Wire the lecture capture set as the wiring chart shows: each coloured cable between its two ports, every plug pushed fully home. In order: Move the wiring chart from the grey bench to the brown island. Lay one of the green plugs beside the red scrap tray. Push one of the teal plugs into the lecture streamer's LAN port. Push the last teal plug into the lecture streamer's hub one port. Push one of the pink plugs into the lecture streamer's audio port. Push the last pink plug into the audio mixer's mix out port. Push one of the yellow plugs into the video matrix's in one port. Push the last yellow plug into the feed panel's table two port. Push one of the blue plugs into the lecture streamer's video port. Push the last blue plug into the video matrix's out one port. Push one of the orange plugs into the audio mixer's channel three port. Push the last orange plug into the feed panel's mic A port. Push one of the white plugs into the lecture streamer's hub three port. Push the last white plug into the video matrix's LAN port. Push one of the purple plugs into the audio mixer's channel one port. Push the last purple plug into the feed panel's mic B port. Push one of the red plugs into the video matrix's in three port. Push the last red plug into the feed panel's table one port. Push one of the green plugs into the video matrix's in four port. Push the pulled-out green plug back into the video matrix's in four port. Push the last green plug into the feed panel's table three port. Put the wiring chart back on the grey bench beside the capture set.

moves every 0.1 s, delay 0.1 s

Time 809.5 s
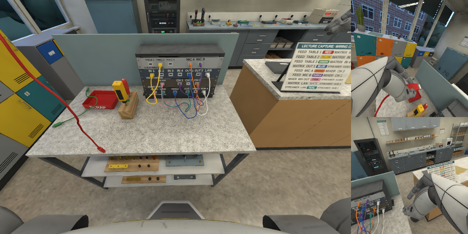C548 R608517346448576538559500581012t515531634i517571635m507547580r489543571e650519235 L426497331514561578598500483008t515469635i517438636m507452567r489454560e367487260 E500548

Lt505483495
Lt505483495
Lt505483495
Lt505483495
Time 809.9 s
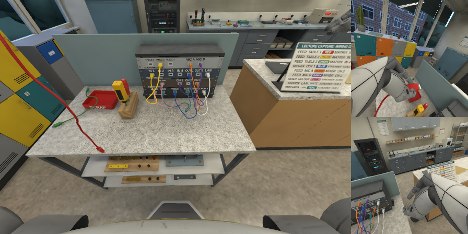C548 R608517346448576538559500581012t515531634i517571635m507547580r489543571e650519235 L426497331514561578598500483008t515469635i517438636m507452567r489454560e367487260 E500548

Lt505483495
Lt505483495
Lt505483495
Lt505483496
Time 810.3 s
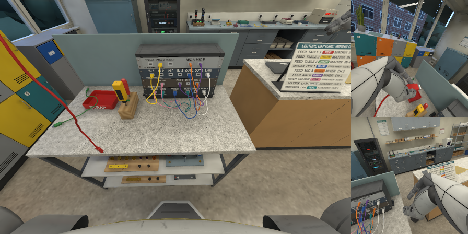C548 R608517346448576538559500581012t515531634i517571635m507547580r489543571e650519235 L426497331514561578598500483008t515469635i517438636m507452567r489454560e367487260 E500548

Lt505483496
Lt505483496
Lt505482495
Lt505482495
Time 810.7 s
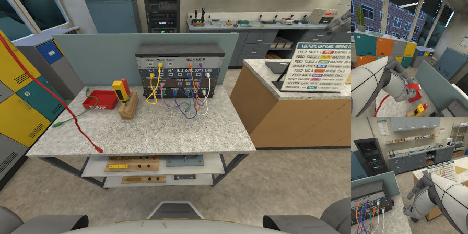C548 R608517346448576538559500581012t515531634i517571635m507547580r489543571e650519235 L426497331514561578598500483008t515469635i517438636m507452567r489454560e367487260 E500548

Lt505482495
Lt505483495
Lt505483495
Lt505483495
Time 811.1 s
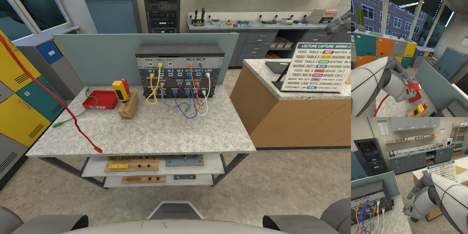C548 R608517346448576538559500581012t515531634i517571635m507547580r489543571e650519235 L426497331514561578598500483008t515469635i517438636m507452567r489454560e367487260 E500548

Lt505483495
Lt505483495
Lt505483495
hold
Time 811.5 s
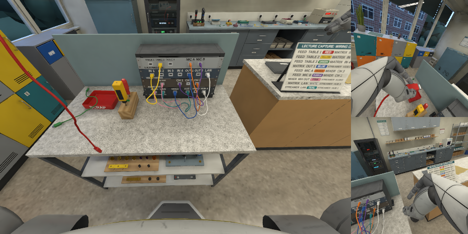C548 R608517346448576538559500581012t515531634i517571635m507547580r489543571e650519235 L426497331514561578598500483008t515469635i517438636m507452567r489454560e367487260 E500548

hold
hold
hold
hold
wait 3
